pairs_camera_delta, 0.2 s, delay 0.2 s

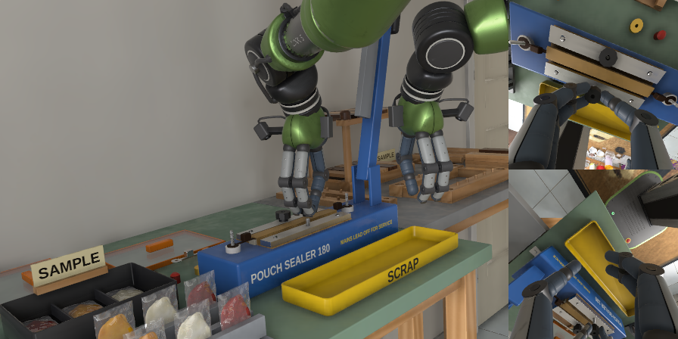R 260 30 824, 9 98 17, 20 15 -97, 35, tips 0 -27 146, 12 25 146, -12 25 146. L 81 53 805, 3 100 9, 55 -9 83, 13, tips 0 17 144, 12 -13 146, -12 -12 146. Base. Camera 292, -9 -98 -17

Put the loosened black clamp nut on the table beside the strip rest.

R: position x=+0 y=+0 z=+0 rotation rx=+0.0 ry=+0.0 rz=+0.1 grip=-1 thumb thumb_x=+0 thumb_y=+0 thumb_z=+0 index index_x=+0 index_y=+0 index_z=+0 | L: position x=-10 y=-12 z=+1 rotation rx=-0.2 ry=-1.0 rz=-0.2 grip=-12 thumb thumb_x=+0 thumb_y=-19 thumb_z=-9 index index_x=+0 index_y=+15 index_z=-7 middle middle_x=+0 middle_y=+16 middle_z=-7 | base forward=+0 left=+0 turn_left=+0.0
